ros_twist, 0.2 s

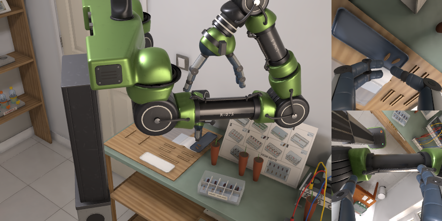R 243 -236 1645, 0 0 -100, 100 0 0, 126, tips 0 -75 146, 12 74 147, -12 74 147. L 437 486 903, 0 0 -100, -33 -94 0, 12, tips 0 15 130, 12 -14 131, -12 -14 131. Base. Camera -67 -1083 2128, 17 83 -54, 98 -21 0

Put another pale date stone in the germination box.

right_twist: {linear: {x: 0.003, y: 0.000, z: 0.000}, angular: {x: 0.00, y: 0.00, z: 0.00}}
right_gripper: {position: 0.126}
right_thumb: {thumb_x: 0.000, thumb_y: 0.000, thumb_z: 0.000}
right_index: {index_x: 0.000, index_y: 0.000, index_z: 0.000}
right_middle: {middle_x: 0.000, middle_y: 0.000, middle_z: 0.000}
left_twist: {linear: {x: 0.009, y: -0.003, z: -0.018}, angular: {x: 0.00, y: 0.00, z: -0.02}}
left_gripper: {position: 0.013}
left_thumb: {thumb_x: 0.000, thumb_y: 0.007, thumb_z: 0.000}
left_index: {index_x: 0.000, index_y: -0.007, index_z: 0.000}
left_middle: {middle_x: 0.000, middle_y: -0.008, middle_z: -0.001}
cmd_vel: {linear: {x: 0.000, y: 0.000}, angular: {z: 0.00}}
